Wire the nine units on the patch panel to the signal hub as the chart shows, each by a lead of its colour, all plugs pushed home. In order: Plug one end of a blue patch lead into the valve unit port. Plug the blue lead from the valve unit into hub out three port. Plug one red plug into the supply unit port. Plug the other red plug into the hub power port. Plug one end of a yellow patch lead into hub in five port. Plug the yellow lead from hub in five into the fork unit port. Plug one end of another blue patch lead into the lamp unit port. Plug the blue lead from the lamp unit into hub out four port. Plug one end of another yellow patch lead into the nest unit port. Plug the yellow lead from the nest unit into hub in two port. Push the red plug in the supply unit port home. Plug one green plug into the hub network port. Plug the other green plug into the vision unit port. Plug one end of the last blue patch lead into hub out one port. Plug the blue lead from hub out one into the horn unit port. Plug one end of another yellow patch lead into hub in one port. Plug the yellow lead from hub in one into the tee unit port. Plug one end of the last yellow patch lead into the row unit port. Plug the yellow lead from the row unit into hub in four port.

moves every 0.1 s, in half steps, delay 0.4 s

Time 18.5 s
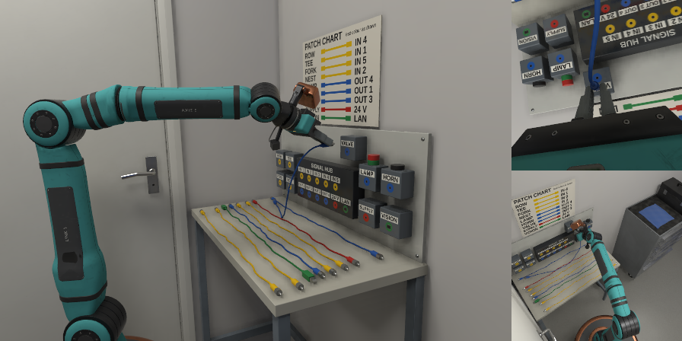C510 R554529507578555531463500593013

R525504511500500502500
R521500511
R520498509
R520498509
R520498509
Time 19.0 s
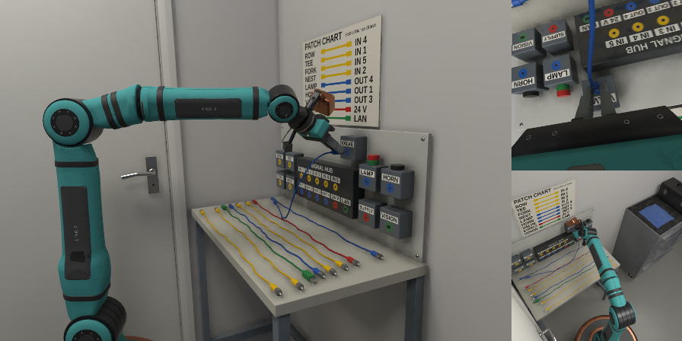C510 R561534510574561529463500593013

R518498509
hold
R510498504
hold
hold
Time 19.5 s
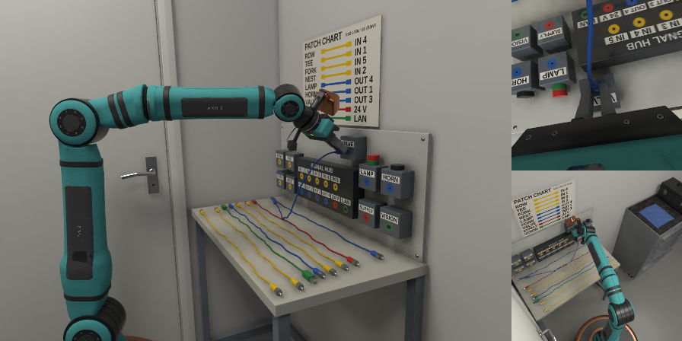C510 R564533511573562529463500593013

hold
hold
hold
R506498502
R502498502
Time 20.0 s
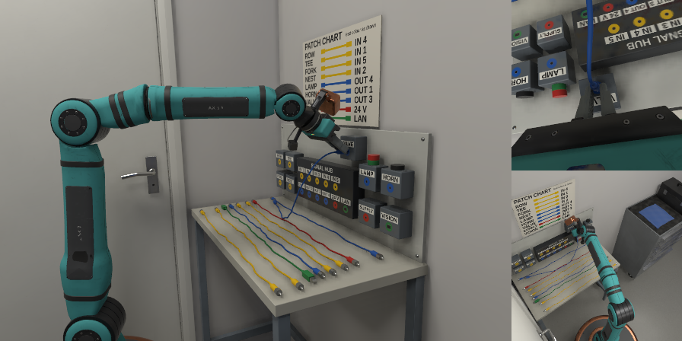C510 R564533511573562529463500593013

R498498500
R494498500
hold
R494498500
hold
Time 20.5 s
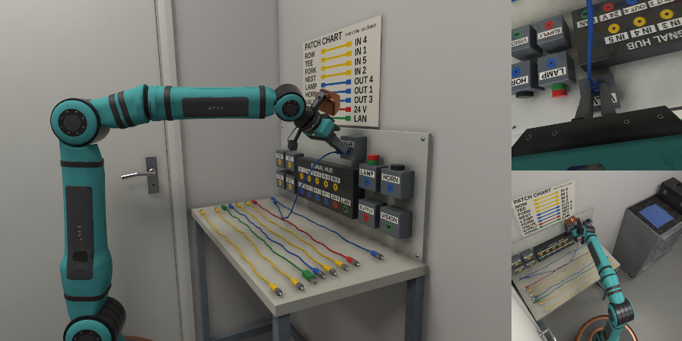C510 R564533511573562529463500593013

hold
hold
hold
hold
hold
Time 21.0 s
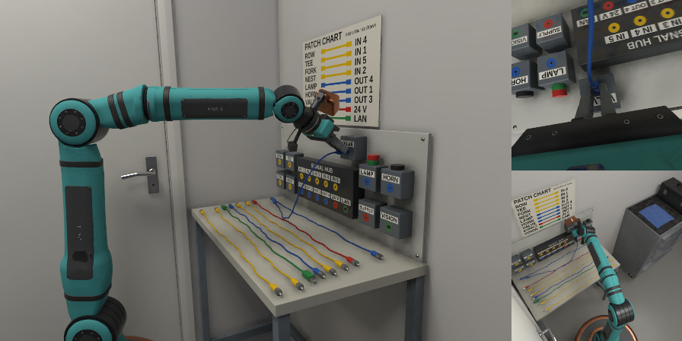C510 R564533511574561529463500593013

hold
hold
hold
hold
R494498498500500500515
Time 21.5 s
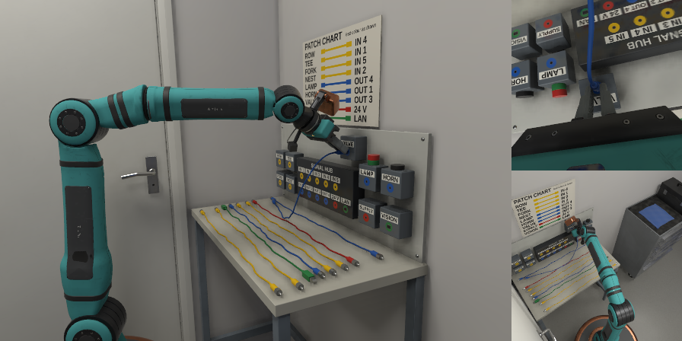C510 R564533511574561529463500593013

R494498498500500500509
hold
hold
R498496502
R488478499
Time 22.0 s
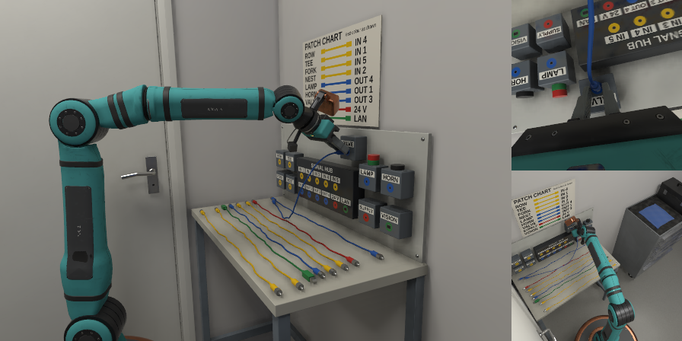C510 R563533511574561529463500593025

R478456497
R461446518500492500500
R448452547500484500500
R440472587500472500500
R434490617500464500500
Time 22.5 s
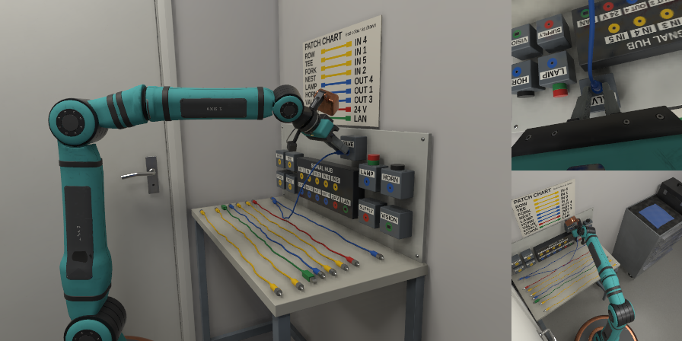C510 R563532511574561529463500593022

R429506635502458500500
R429514645502456500500
R429518647502454500500
R427516649502454500500
R427516649502452500500
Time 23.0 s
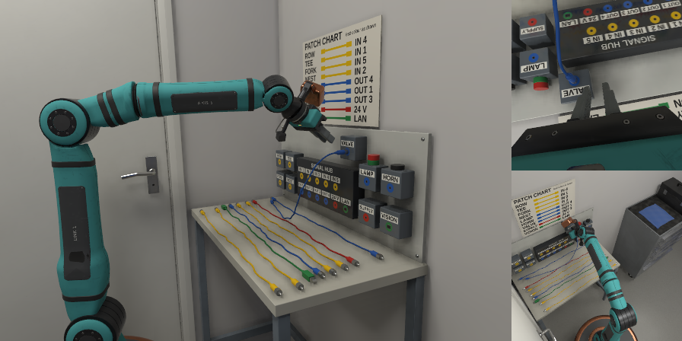C510 R552527525568561541449500586022

R427516649504452500500
R427518649504452500500
R429518647504454500500
R427518647502454500500
R429520645502452500500
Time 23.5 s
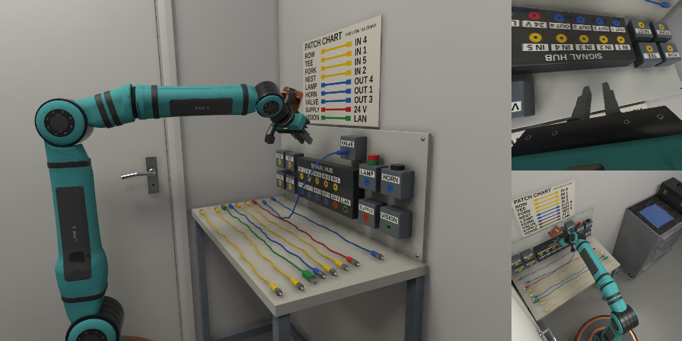C510 R539530552554560559426500568022

R431526637502450500500
R436534627504448500500
R440548615504446500500
R445560605504446500500
R451582594502448500500
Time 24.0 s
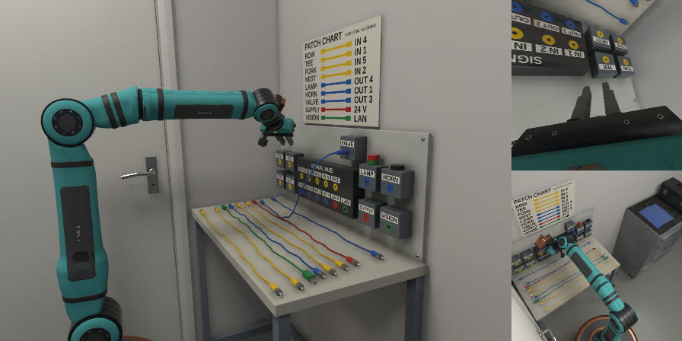C510 R526534579534560572410499543022

R456602584502450500500
R463622566502452500500
R469638551502452502500
R478646531502452502500
R487650515502454502500
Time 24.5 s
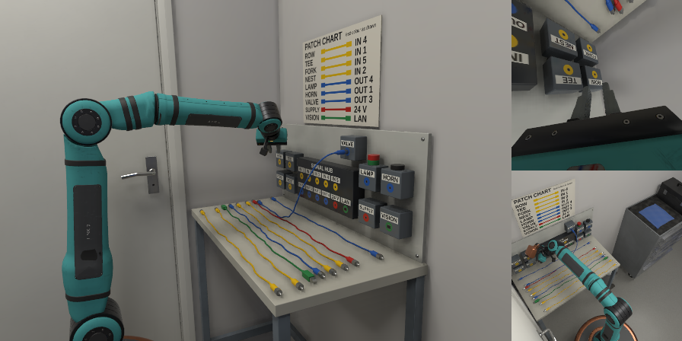C510 R516546599509559580401500512022

R492638506502460500500
R494620500502466500500
R494590500502474500500
R496562498502480500500
R496540500
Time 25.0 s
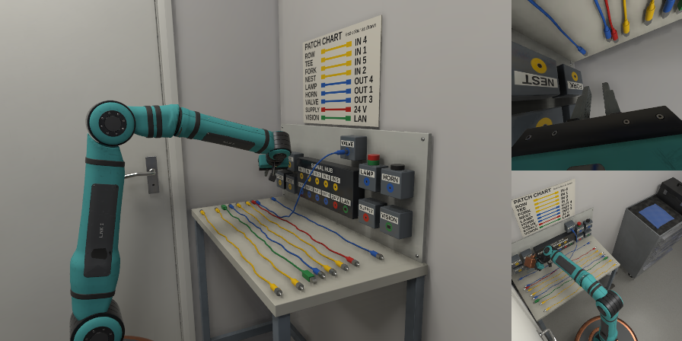C510 R512573605485558580402499482022

R498524498500492500500
hold
hold
R498500500
hold
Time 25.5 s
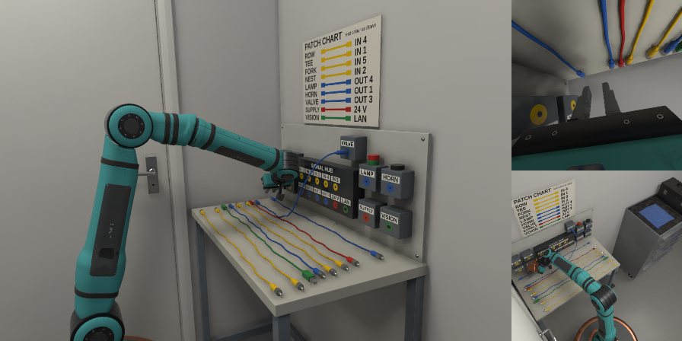C510 R511586605475557578405500470022

R498498500
hold
hold
hold
hold
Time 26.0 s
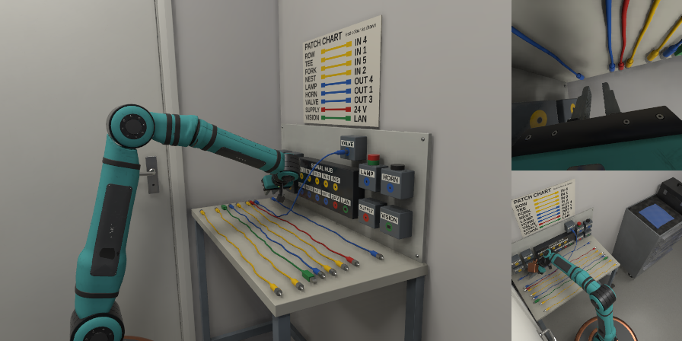C510 R511587605474557578405499469022

R500498498
hold
hold
hold
hold
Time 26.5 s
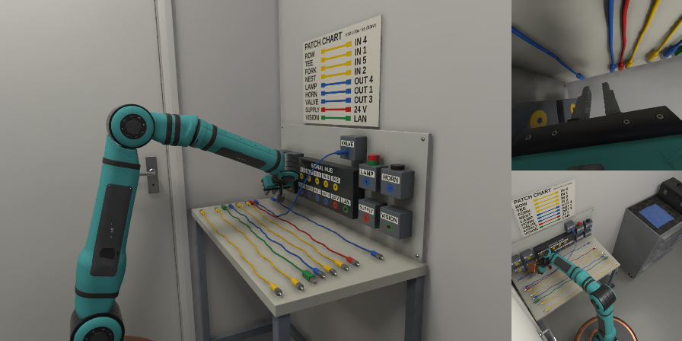C510 R511587605474557578405499469022

hold
hold
hold
hold
hold
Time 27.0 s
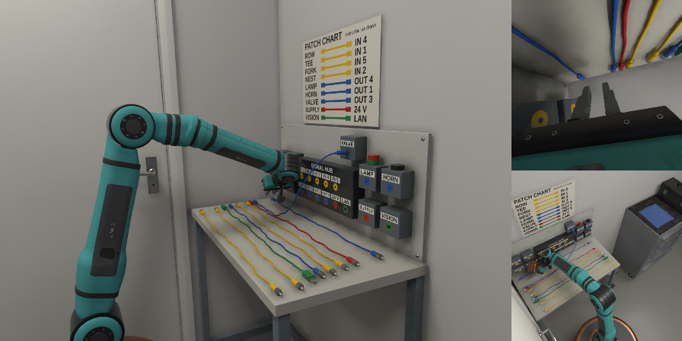C510 R512587605474557578405499469022

hold
hold
hold
hold
hold
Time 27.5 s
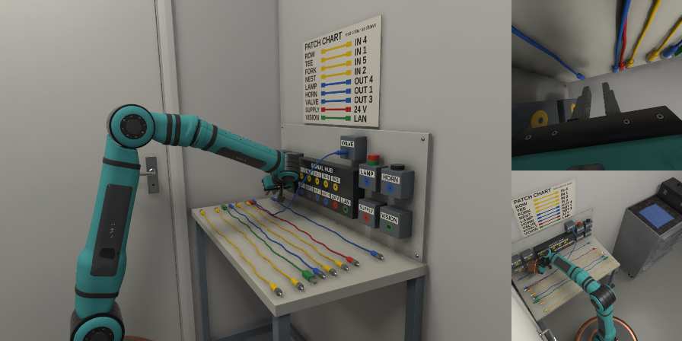C510 R512587605474557578405499469022

hold
hold
hold
hold
hold
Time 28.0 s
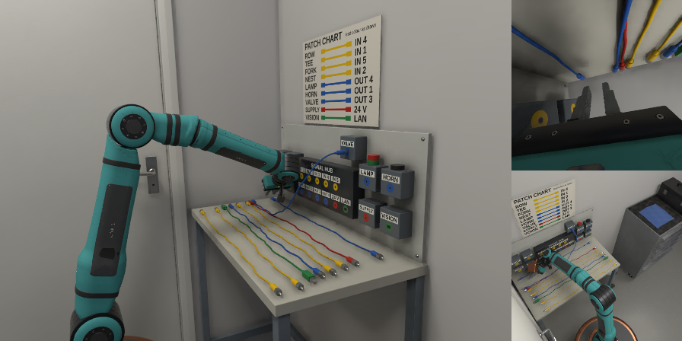C510 R512587605474557578405499469022

hold
hold
hold
hold
hold
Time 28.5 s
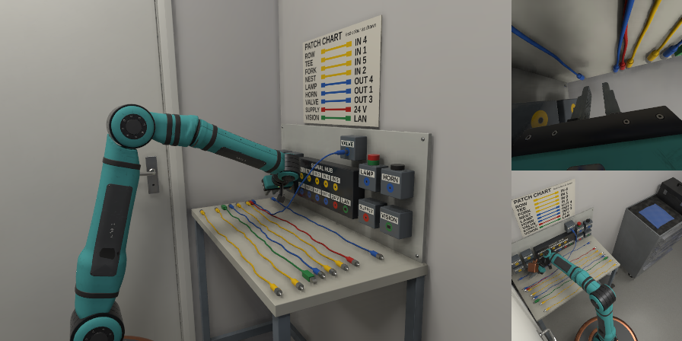C510 R512587605474557578405499469022

hold
hold
hold
hold
hold
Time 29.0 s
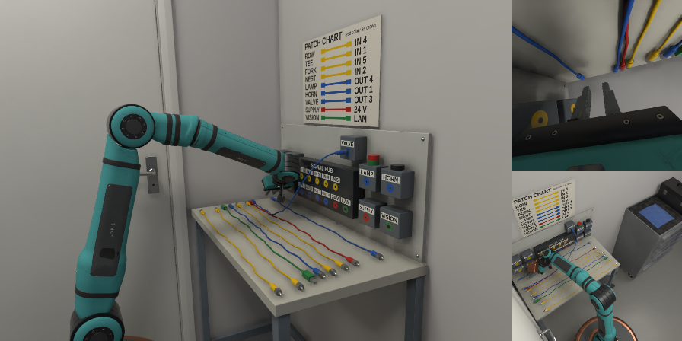C510 R512587605474557578405499469022

hold
hold
hold
hold
hold
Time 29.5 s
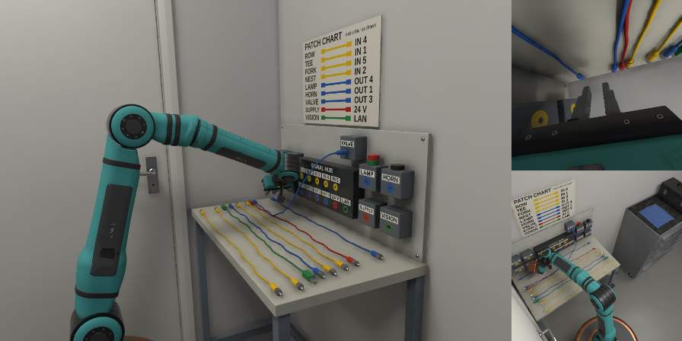C510 R512587605474557578405499469022

hold
hold
hold
hold
hold
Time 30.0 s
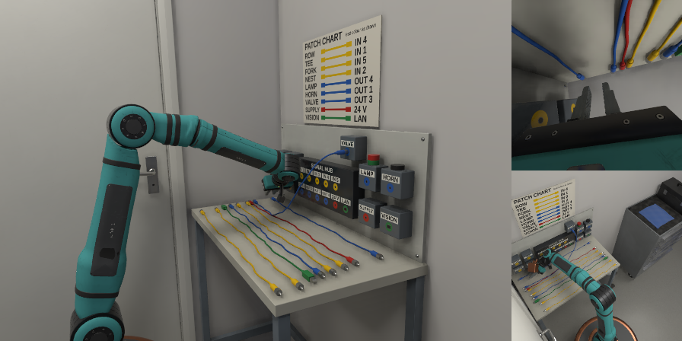C510 R512587605474557578405499469022

hold
hold
hold
hold
hold
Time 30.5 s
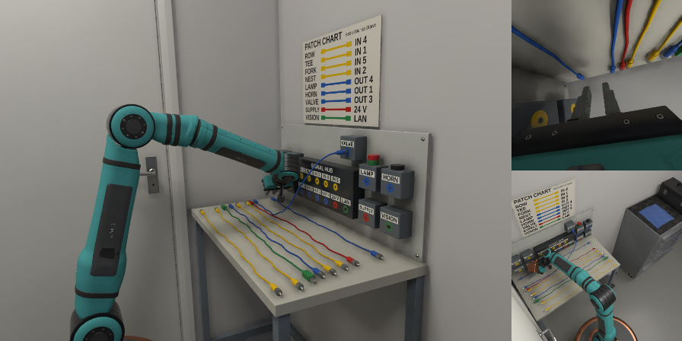C510 R512587605474557578405499469022

hold
hold
hold
hold
hold
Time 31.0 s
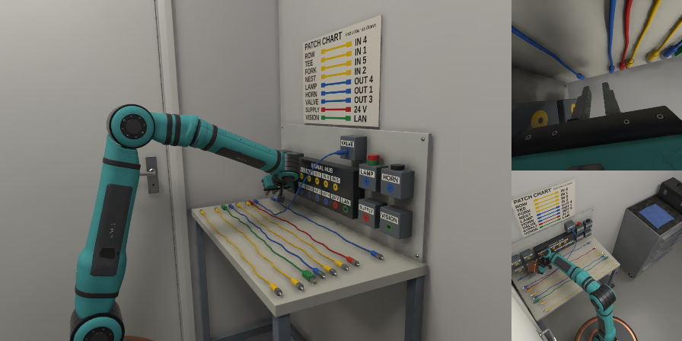C510 R512587605474557578405499469022

hold
hold
hold
hold
hold
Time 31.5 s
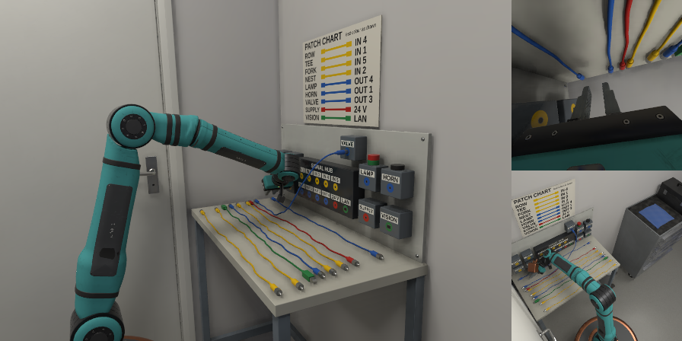C510 R512587605474557578405499469022

hold
hold
hold
hold
hold
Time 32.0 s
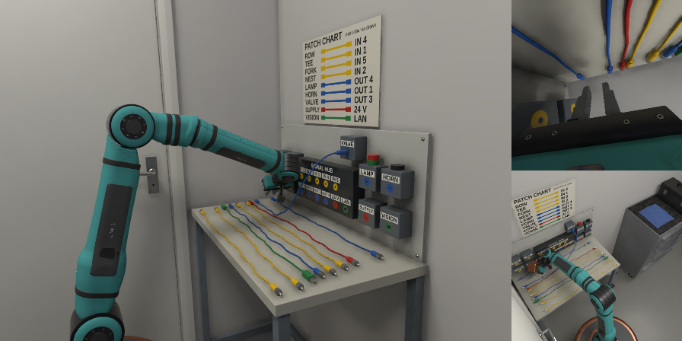C510 R512587605474557578405499469022

hold
hold
hold
R479500513
R458506530
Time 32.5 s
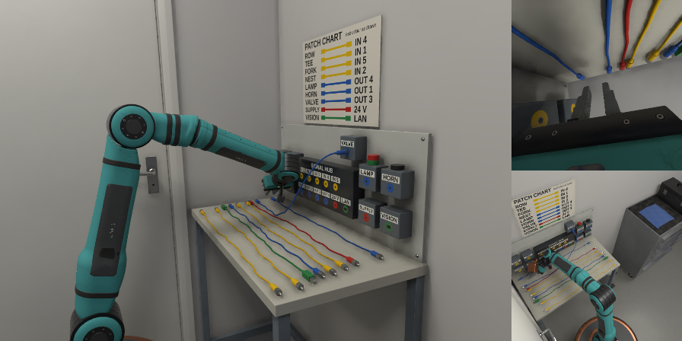C510 R512587605474557578405499469022

R435514551
R423524564
R435536559
R456542546
R477542529
R491538514
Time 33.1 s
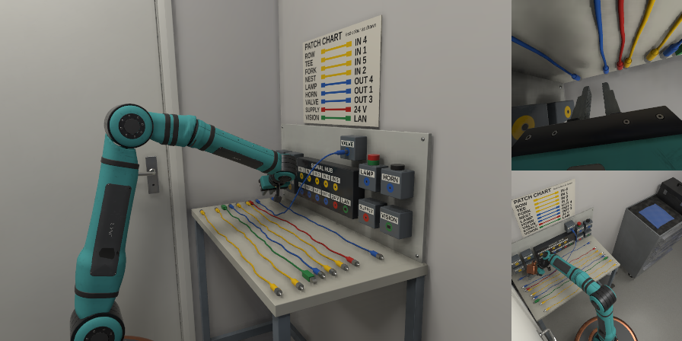C510 R506588610474557578405499469022

R494528506502500500500
R496522500
R498512500
hold
hold
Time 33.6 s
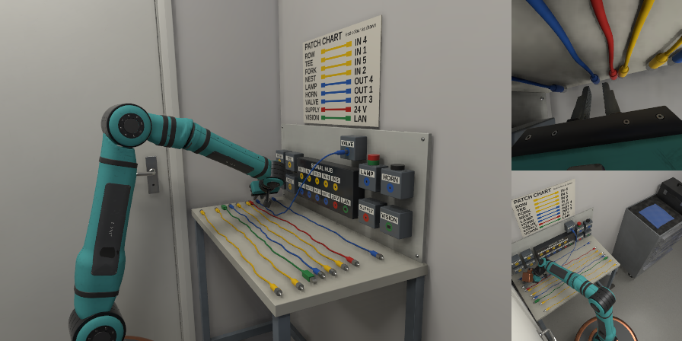C510 R499596617474557578405499469022

hold
R498498498500500500478
hold
hold
hold
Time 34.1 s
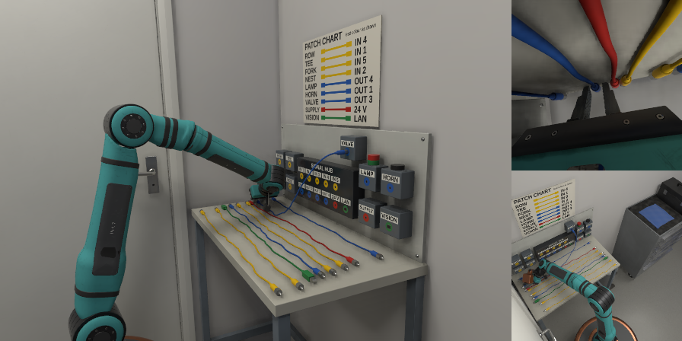C510 R499598617474557578405499469022

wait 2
R503474486
R507448474500502500500
R512410463500508500500
R514382459500516500500
R514362463500526500500
R516350469500532500500
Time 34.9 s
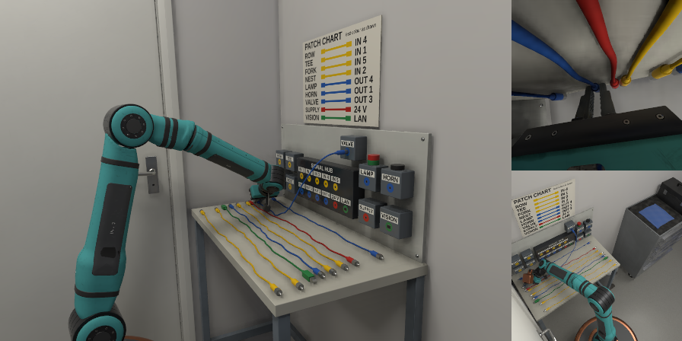C510 R499597617474557578405499469012

R513344473500538500500
R513342475498540498500
R515340471500542498500
R518342465500542498500
R526348453500546500500
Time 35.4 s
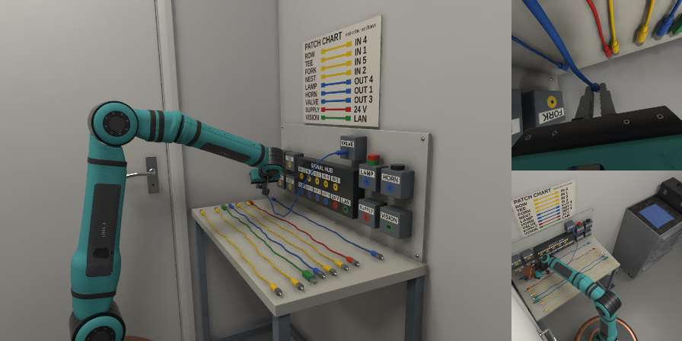C510 R502575610484557581402499481012

R533354438500548500500
R544370418500550500500
R553384398500552498500
R562410381500552498500
R567434369498552498500
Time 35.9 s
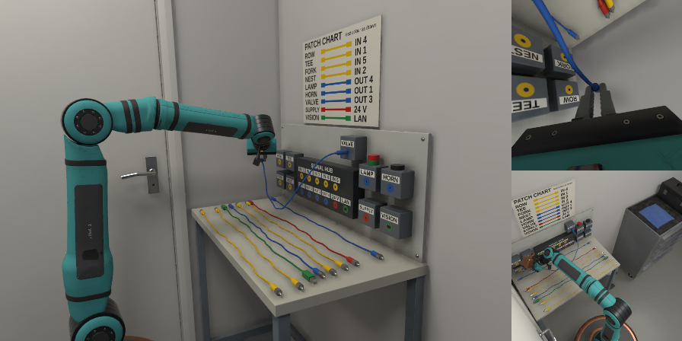C510 R506547604506558581400499508012

R573460359498550500500
R575480356498548500500
R575504356498548500500
R573524357498550500500
R567548369498552498500
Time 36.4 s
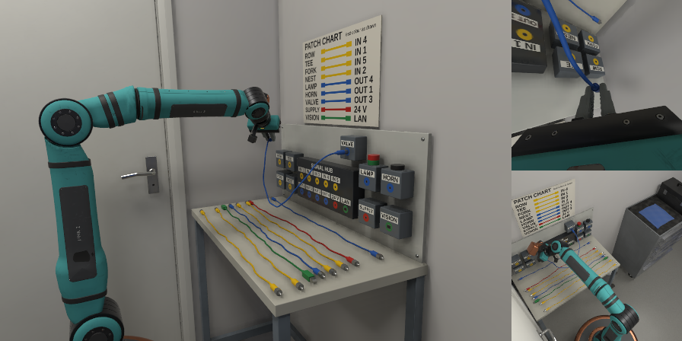C510 R517528585532558575408499540012

R558572381498554498500
R549602402496554500500
R538626422496552500500
R527644445496550500500
R516652465498546500500
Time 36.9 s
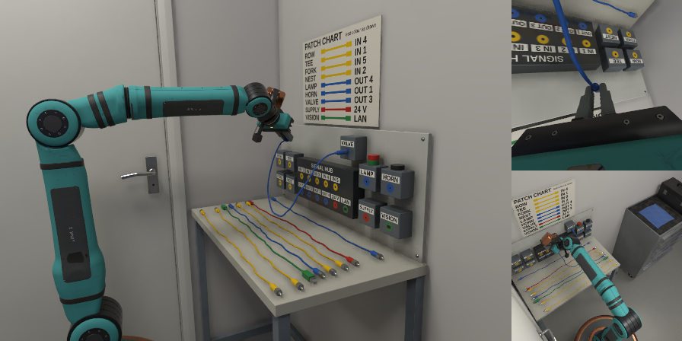C510 R531530559553558562425499566012

R505642480498540500500
R500624490498532500500
R496594496498522500500
R496566498498516500500
R496540500500510500500
